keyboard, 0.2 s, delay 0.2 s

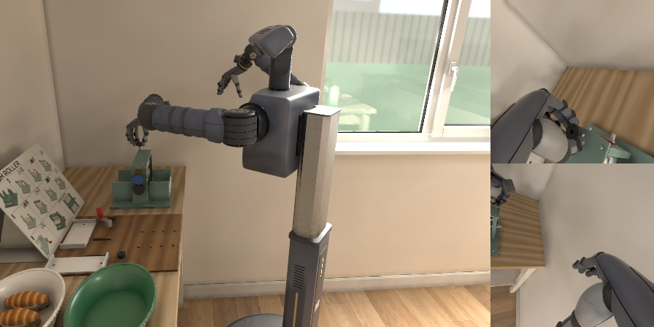R -61 314 1798, 0 100 0, -86 0 50, 96, tips 15 -12 123, 21 106 124, 4 106 125, -13 107 122, -28 104 102. L -449 517 1634, -1 100 0, 88 1 -48, 17, tips 15 -29 124, 20 -61 125, 4 -62 125, -12 -56 122, -28 -58 109. Base. Camera 731, 1 34 94, 100 -4 0

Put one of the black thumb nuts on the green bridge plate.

L> f5 x14
